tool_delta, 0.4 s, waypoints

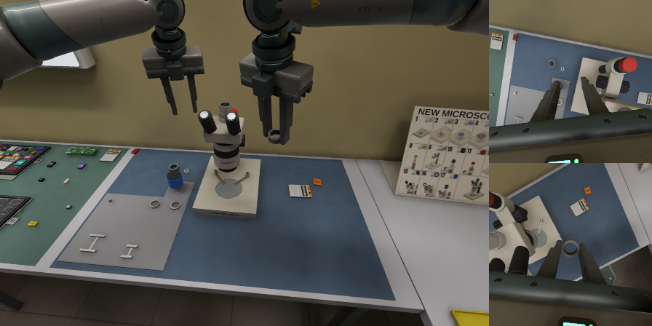R 73 275 419, 13 98 16, 75 0 -66, 36. L -171 287 569, -6 96 27, 97 0 25, 45. Base. Camera 579, 0 66 75, 100 0 0

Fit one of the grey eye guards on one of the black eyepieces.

R454446403519530445490 L527450624506482471511 B500500500
